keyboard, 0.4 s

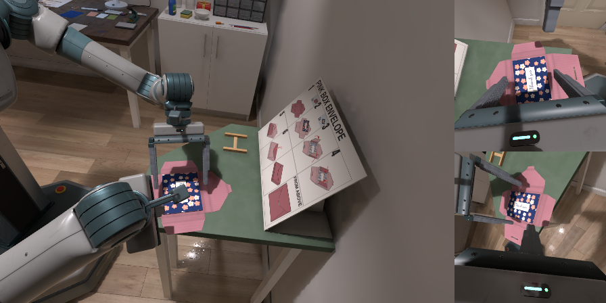R -97 524 318, 7 83 55, 28 51 -81, 0. L -60 563 439, 10 87 -48, -98 0 -20, 126. Base. Camera 611, 9 70 71, 99 -12 0

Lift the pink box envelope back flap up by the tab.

R> d1 f4 w9 L> d13 r8 w3 k2 q7 j2 x40
